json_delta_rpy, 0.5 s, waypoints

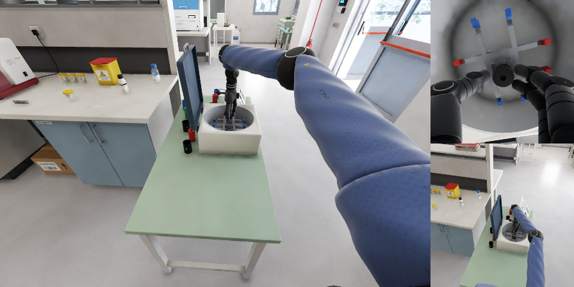R 1044 -288 176, 0 0 -100, 85 -52 0, 37, tips 0 -30 177, 15 29 178, -15 29 178. Base. Head -11 40. Camera 142 -21 738, 75 -14 -65, -19 -98 0

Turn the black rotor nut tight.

{"arm": {"position": {"x": -0.5, "y": -1.2, "z": 1.0}, "rotation": {"roll": 0.2, "pitch": 0.1, "yaw": 48.9}, "grip": 0.25, "thumb": {"thumb_x": 0.0, "thumb_y": -0.1, "thumb_z": -0.1}, "index": {"index_x": 0.0, "index_y": 0.7, "index_z": 0.0}, "middle": {"middle_x": 0.0, "middle_y": 0.9, "middle_z": 0.0}}, "base": {"forward": 0.0, "left": 0.2, "turn_left": 0.0}, "head": {"pan": 0.1, "tilt": 0.0}}
